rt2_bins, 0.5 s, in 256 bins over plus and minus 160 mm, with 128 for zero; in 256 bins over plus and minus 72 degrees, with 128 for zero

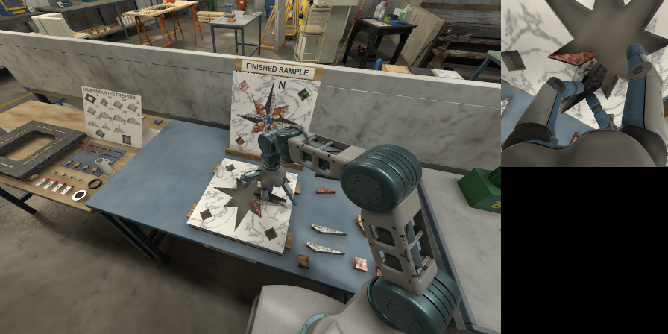R 454 254 71, 0 -1 -100, 99 -11 0, 12, tips 0 -14 157, 99 0 155, 0 17 157, -106 0 152. Base. Camera 16 188 692, 65 21 -73, 30 -95 0

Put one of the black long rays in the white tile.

0 128 132 123 128 128 128 255 128 128 128 127 128 128 128 128 128 135 128 131 128 128 128
